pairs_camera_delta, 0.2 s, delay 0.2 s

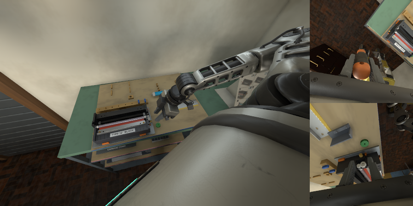R 11 59 490, -46 58 67, 12 79 -60, 32. L -379 77 107, 0 63 78, 79 -48 39, 33. Base. Head -38 51. Camera 502, 0 -63 -78

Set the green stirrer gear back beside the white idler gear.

R: position x=+16 y=+26 z=+6 rotation rx=-2.7 ry=-11.2 rz=+13.0 | L: position x=+0 y=+0 z=+0 rotation rx=+0.0 ry=-0.1 rz=+0.0 grip=-33 | base forward=+0 left=+0 turn_left=+0.0
